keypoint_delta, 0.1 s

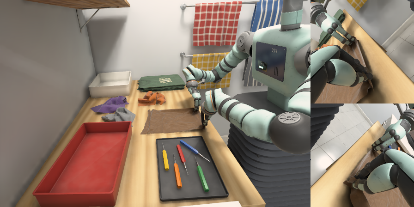R 200 449 864, -1 100 -8, 9 -7 -99, 0, tips 12 33 105, 18 41 105, 4 40 105. L 208 449 711, -2 100 7, 9 7 -99, 0, tips 11 -43 103, 19 -38 104, 6 -43 106. Base. Camera 1258, -2 43 90, 100 5 0

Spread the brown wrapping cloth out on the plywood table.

R503503500501500501501500501t504528486i497481490m501490495 L503503500502500500502500500t505479488i497516491m498511494 B500500500
